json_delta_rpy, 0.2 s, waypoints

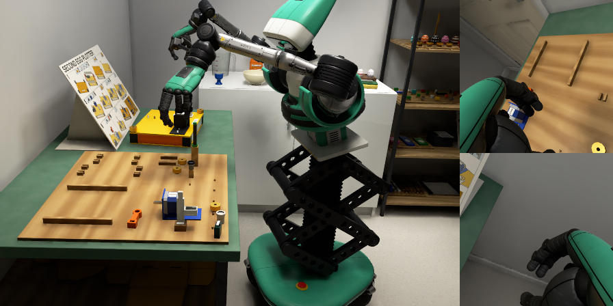R 481 -419 1053, 0 0 -100, 92 -39 0, 26, tips 15 26 124, 24 68 125, 7 67 125, -10 40 66, -22 39 59. L 575 338 1031, 0 -1 -100, -77 -64 1, 52, tips 15 -13 124, 23 -80 125, 7 -81 126, -10 -40 66, -21 -40 59. Base. Camera 684 1410 1378, -21 -90 -38, -98 21 3

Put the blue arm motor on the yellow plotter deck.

{"right": {"position": {"x": 0.1, "y": 0.0, "z": 0.4}, "thumb": {"thumb_x": 0.2, "thumb_y": -0.4, "thumb_z": 0.0}, "ring": {"ring_x": 0.0, "ring_y": 0.0, "ring_z": 0.1}, "little": {"little_x": 0.2, "little_y": 0.0, "little_z": 0.0}}, "left": {"position": {"x": 9.2, "y": 56.9, "z": -4.4}, "rotation": {"roll": 0.7, "pitch": 0.0, "yaw": 9.0}, "thumb": {"thumb_x": 0.1, "thumb_y": 0.3, "thumb_z": 0.0}, "index": {"index_x": 0.0, "index_y": 0.2, "index_z": 0.0}, "middle": {"middle_x": 0.0, "middle_y": -0.1, "middle_z": 0.0}, "ring": {"ring_x": -0.1, "ring_y": 0.0, "ring_z": 0.1}, "little": {"little_x": 0.3, "little_y": 0.0, "little_z": 0.0}}}
